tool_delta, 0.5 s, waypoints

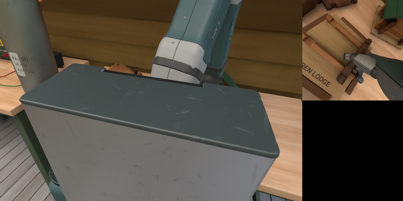R 182 529 529, -22 80 -56, 29 60 74, 0, tips 72 70 93, 22 53 79, 5 34 82. Base. Camera 1375, 1 57 82, 100 -2 0

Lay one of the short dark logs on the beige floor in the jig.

R498482476500499499500t499501500i500500499m500500500 B500500500
